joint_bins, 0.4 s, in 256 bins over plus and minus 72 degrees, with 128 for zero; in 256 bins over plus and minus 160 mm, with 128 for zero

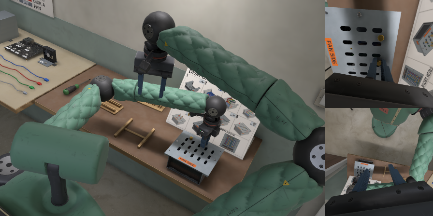R joints 150 31 -96 112 -34 95 -128, 430 -4 482, 0 0 -100, -47 88 0, 54. L joints 92 16 -81 94 92 -99 -18, 744 -122 96, 0 0 -100, 99 -12 0, 13. Torso joints 505. Base. Camera -243 -410 1034, 70 37 -61, 55 -82 13

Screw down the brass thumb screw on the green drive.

128 128 128 128 128 128 128 126 127 128 129 128 127 127 43 0 129 128 128 128
